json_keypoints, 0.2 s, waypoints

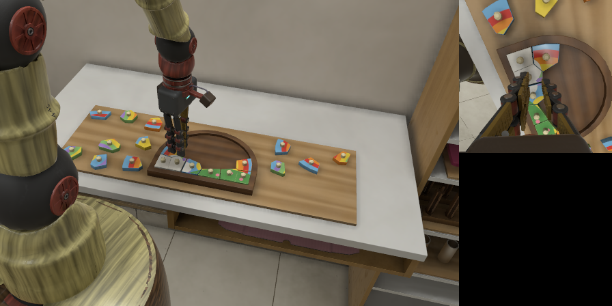R 471 20 87, 0 -1 -100, 100 -4 0, 20. Base. Camera -235 -396 792, 69 28 -67, 41 -91 5
{"arm": {"points": [471.2, 20.7, 206.8, 451.3, 20.6, 86.8, 491.4, 18.9, 86.9]}, "base": [0.0, 0.0, 0.000]}

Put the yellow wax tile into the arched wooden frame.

{"arm": {"points": [484.4, 73.1, 207.3, 460.6, 71.7, 87.4, 507.5, 73.4, 87.3]}, "base": [0.0, -0.2, 0.000]}
